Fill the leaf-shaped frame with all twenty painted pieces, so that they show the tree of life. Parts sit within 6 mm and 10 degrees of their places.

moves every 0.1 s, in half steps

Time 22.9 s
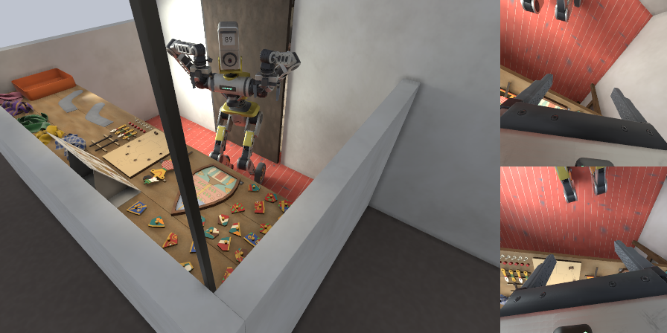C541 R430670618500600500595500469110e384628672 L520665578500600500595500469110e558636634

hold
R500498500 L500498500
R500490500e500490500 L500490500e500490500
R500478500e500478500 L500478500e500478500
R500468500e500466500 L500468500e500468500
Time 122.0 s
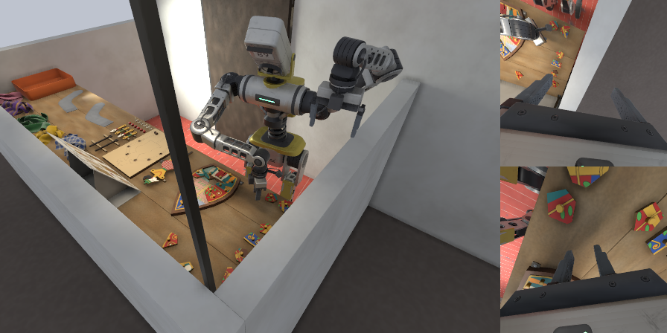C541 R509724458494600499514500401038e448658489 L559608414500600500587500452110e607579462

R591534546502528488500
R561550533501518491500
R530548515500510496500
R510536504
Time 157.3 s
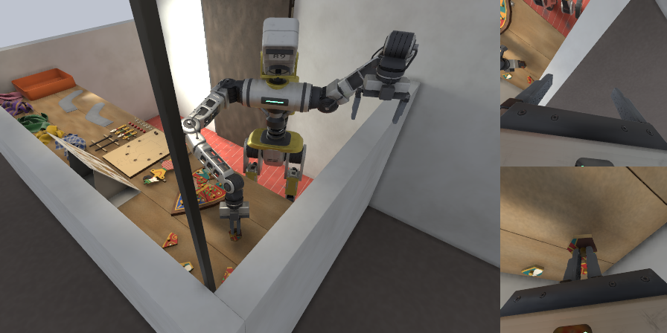C541 R483722408501595470600501505011e436645474 L594608428500600500598500479110e626579488

R453498613502486498500
R455502615502484500500
R455502615500484500500
R453502613500484500500
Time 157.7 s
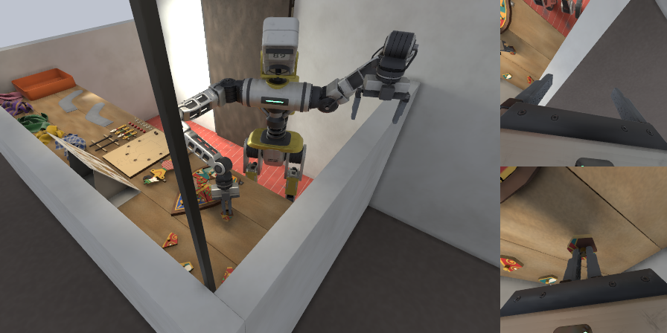C541 R473722432505595470599500516011e418642489 L594608428500600500598500479110e626579488

R453502613502486500500
R455502613502486500500
R455502613500486500500
R453502613500484502500
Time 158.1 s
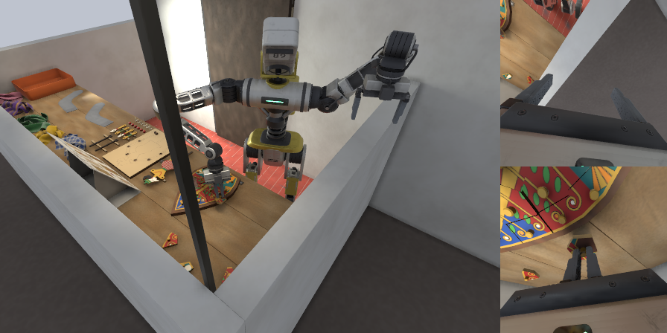C541 R464722456508595471596500526011e405640510 L594608428500600500598500479110e626579488

R453502613502484502500
R455502613502486500500
R458502605500488500500
R463504592500488500500
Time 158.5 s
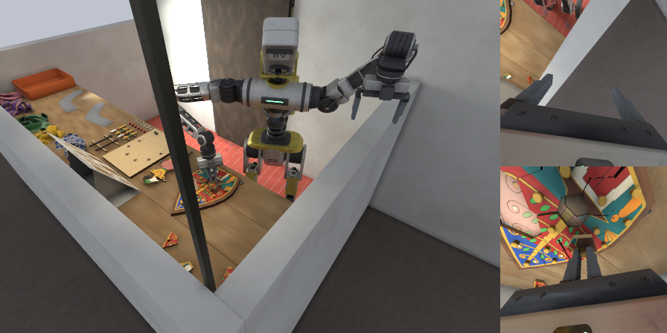C541 R454722479511595472593500536011e400639539 L594608428500600500598500479110e626579488

R473510569500490500500
R484518538
R492520517502498502500
R496518504
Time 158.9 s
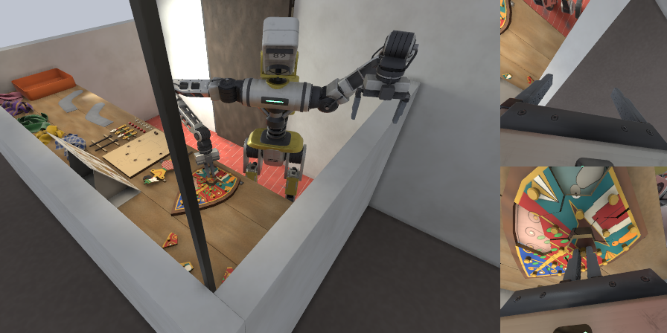C541 R450725489512595472591500541011e401637551 L594608428500600500598500479110e626579488

R500514500
hold
hold
hold
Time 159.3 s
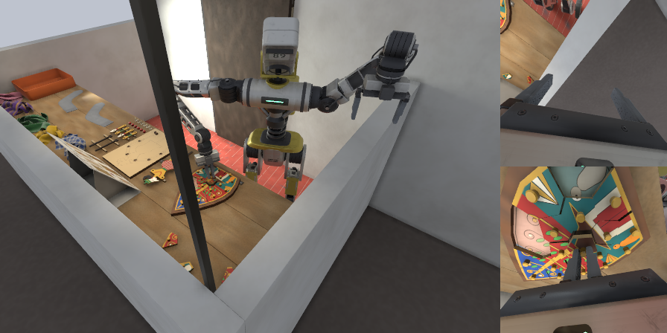C541 R450727490512596473591500541011e401638550 L594608428500600500598500479110e626579488

R500506500
R500514502500498498500
R500522502
R500526500
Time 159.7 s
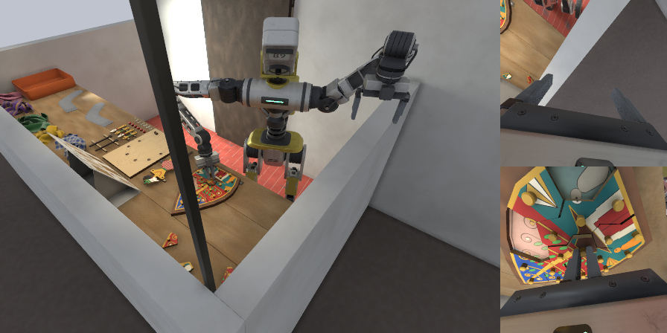C541 R450730490513595473591500542011e400638548 L594608428500600500598500479110e626579488

R498522500
R498514502
hold
R498502500
hold
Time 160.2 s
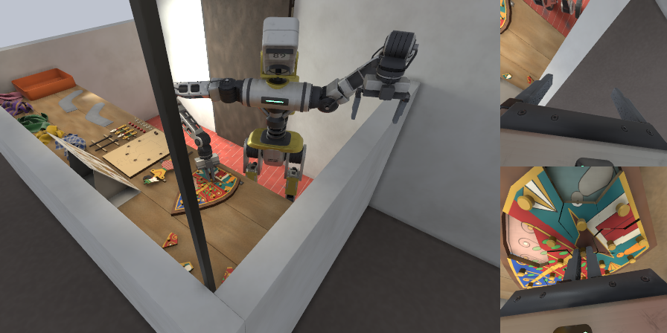C541 R450733490513595473591500542011e400639546 L594608428500600500598500479110e626579488

hold
R500500500500500500517
hold
hold
hold
